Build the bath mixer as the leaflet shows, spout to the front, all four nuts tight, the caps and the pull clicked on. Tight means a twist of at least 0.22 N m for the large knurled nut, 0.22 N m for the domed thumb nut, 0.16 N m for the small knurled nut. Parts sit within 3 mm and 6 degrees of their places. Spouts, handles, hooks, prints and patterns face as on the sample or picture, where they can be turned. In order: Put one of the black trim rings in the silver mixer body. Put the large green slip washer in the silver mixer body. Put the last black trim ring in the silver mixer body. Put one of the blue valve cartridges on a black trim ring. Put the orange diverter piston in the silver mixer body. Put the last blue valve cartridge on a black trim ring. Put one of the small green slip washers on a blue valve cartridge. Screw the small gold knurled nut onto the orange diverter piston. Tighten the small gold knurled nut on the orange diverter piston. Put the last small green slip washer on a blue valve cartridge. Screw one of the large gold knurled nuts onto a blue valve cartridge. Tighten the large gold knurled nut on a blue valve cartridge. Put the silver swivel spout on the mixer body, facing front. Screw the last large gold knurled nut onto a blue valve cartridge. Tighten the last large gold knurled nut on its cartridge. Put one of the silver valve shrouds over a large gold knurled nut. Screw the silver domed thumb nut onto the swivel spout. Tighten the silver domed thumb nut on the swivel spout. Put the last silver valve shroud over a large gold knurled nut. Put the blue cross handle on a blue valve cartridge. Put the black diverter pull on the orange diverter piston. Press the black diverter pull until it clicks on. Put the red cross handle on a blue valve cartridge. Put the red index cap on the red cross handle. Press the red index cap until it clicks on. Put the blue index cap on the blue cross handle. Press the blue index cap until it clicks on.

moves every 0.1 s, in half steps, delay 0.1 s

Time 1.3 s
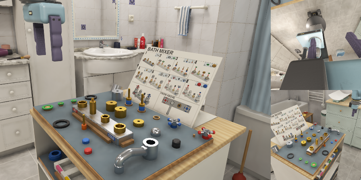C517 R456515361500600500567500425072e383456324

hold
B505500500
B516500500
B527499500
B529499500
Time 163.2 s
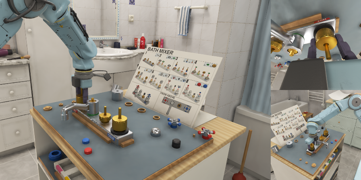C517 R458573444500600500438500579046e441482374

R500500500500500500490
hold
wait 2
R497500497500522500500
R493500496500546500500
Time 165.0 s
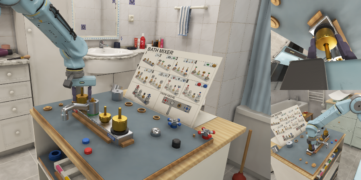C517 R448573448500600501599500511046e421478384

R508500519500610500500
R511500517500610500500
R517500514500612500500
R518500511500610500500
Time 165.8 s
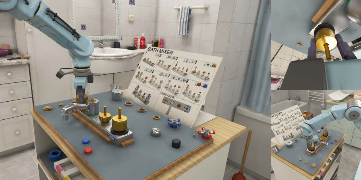C517 R455573454501600500490500400046e409484397

R520500490500610500500
R517500487500610500500
R513500481500610500500
R511500480500610500500
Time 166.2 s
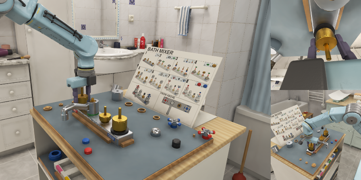C517 R459573452501600500420500440046e404487401

R506500477500610500500
R501500477500610500500
R496500478500612500500
R492500479500610500500
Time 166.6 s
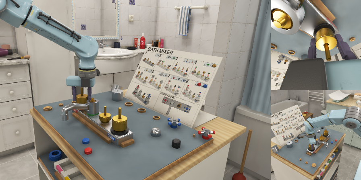C517 R460573448501600500400501509046e399488403

R489500483500606500500
R487500485500602500500
R486500489500584500500
R488502493500566500500
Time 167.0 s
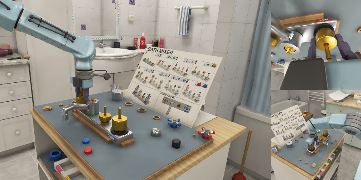C517 R457573443501600500442500582046e388493408

R493502496500538500500
hold
hold
R500502500501506502511
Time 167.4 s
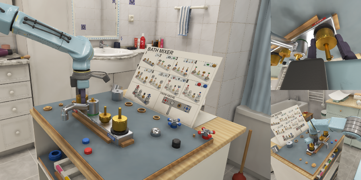C517 R456573443501600500461501592046e386495409

hold
hold
hold
hold
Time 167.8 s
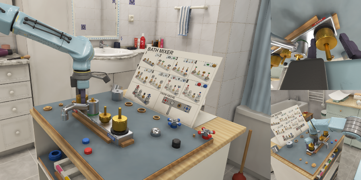C517 R456574443500600500464500593057e386495409

hold
R500488500
R501476498
R501468498
R505470503499498498513
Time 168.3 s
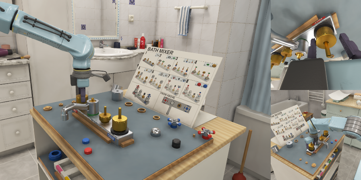C517 R456571442500600500464500593057e386494409

R516476520501490496500
R530482537504480493500
R546488557505470490500
R557492571507462488500
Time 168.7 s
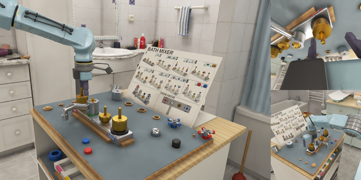C517 R461565448504600502454500589070e391494409

R563494579511458486500
R563494579512458486500
R564496581513456488500
R562498582514456490500
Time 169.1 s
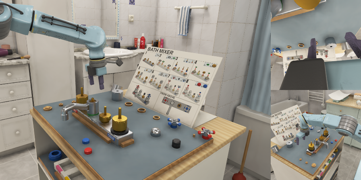C517 R473564463511599510432500573070e401499412

R561500580514458490500
R557502579514460492500
R552510570515464494500
R541518554513470494500
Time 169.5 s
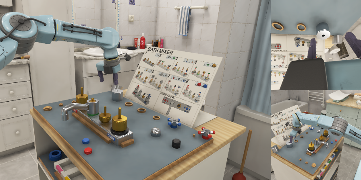C517 R486564480513596523412500548070e418510415

R529526541509478495500
R519532528506486498500
R511526516504492499500
R504518505
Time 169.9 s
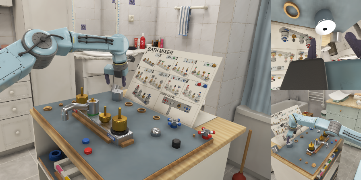C517 R493569490511594531405500532070e430520415

R501508502
hold
hold
hold
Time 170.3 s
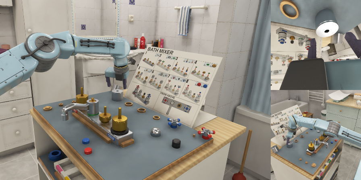C517 R494572490511594532405500531070e431522416

hold
R500504500
R500510500
R500520500
R500528500
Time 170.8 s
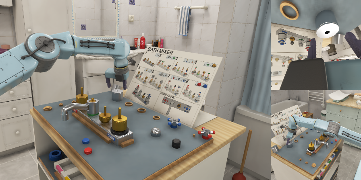C517 R494573490511594532405500531070e430522416

R500534500
R498536501
R498528501
R496516501500498500460
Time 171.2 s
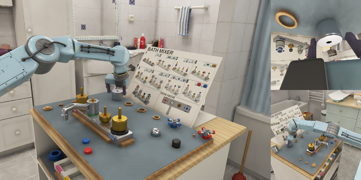C517 R493580490511594532405500531070e430524417

R498506501502498499460
R500502500500500500460
R500500500500502500460
R500500500500502500490
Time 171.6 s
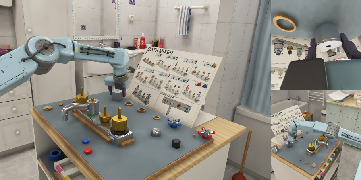C517 R493582490511594532405501531055e429524417

R500500500500500500490
R500500500500500500490
hold
hold
hold
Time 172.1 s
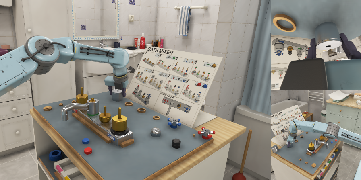C517 R493582490511594532405500531055e429524417

hold
R499488498500498500500
R496474495500494500500
R486462488500482500500
R475460480500468500500
R464456469500454500500
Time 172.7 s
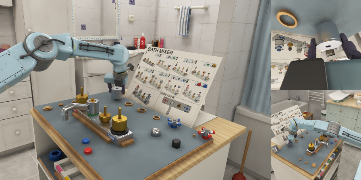C517 R492577489509594533403501525055e428520416

R455456461501444502500
R447456455499436502500e486434467
R446458451498432501500
R443458450500430500500
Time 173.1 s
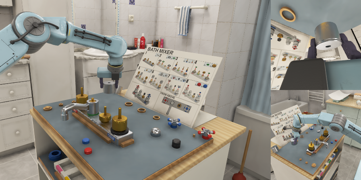C517 R481567480493594534402501478055e424502408

R445456450500428500500
R445456450498428501500
R445458448498430501500
R447460449498432501500
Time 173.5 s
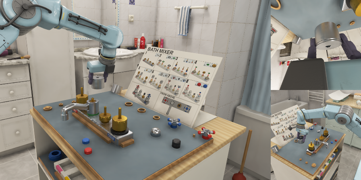C517 R470558470479594527424501436055e424493401

R450462452498434501500
R458472458498444501500
R466480464498452501500
R471490471498460501500
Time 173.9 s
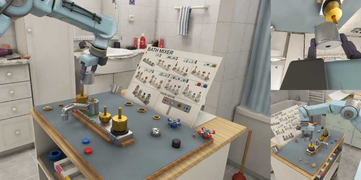C517 R459551460469594514462501408055e422485393

R477498478500468500500
R485506486500482500500
R494508493500492500500
R498508499
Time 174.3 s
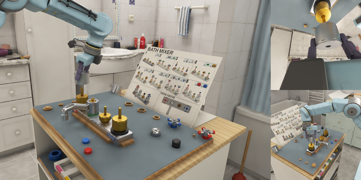C517 R454550455467594506484501401055e421482391

hold
hold
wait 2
R500504500
R500508500
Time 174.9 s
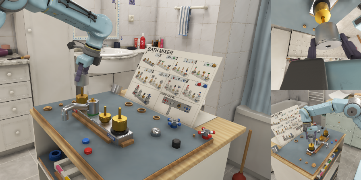C517 R454551455467594505486501401055e421482391

R500516500
R500522500
R500534500
R500544500
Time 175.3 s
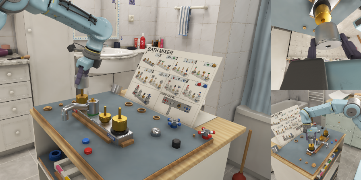C517 R454554455467594505486501401055e421483391

R500550500
R500552500
R500548500
R500542500
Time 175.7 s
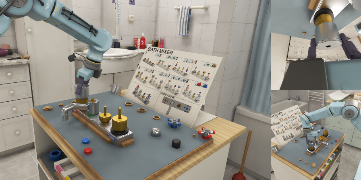C517 R454565455467594505486501401055e422486394

R500530500
R500520500
R501508498
hold
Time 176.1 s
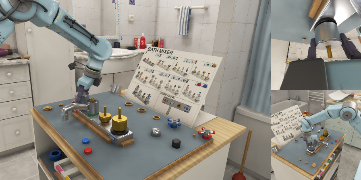C517 R454572455467594505486501401055e423488396

R500500500
hold
R500502500500500500511
hold
R500500500500502500500
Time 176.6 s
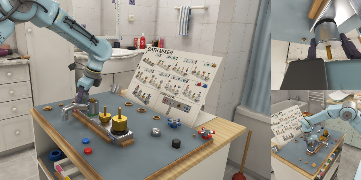C517 R454572455467594505486500401056e423488396

hold
hold
R500500500
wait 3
R501488502
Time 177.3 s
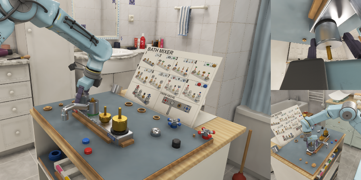C517 R454572455467594505485500401066e423488396

R501470504
R502446501500496500500
R508434493500492500480
R522442483499482496500
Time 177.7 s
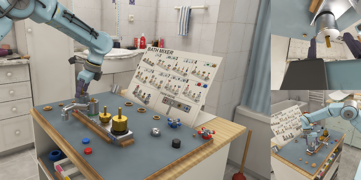C517 R455562455467594505488500401065e423486393

R538460472500470494500
R553484461500456492500
R568502448501444489500
R577516444503436489500
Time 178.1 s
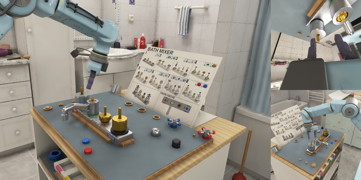C517 R466557446473596495520500402046e428485390

R582524440503432489500
R581528443505432490500
R581528443507432489500
R581526443507434489500
